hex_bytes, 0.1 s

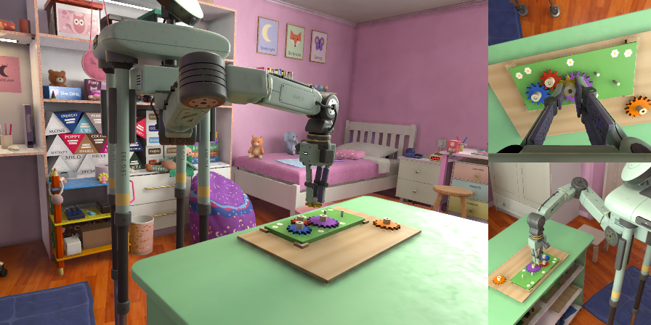R 204 241 896, -1 100 0, 87 1 49, 18. Base. Camera 1100, 1 17 99, 100 -4 0

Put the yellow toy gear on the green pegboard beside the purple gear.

8268BC826800800800E35800800800
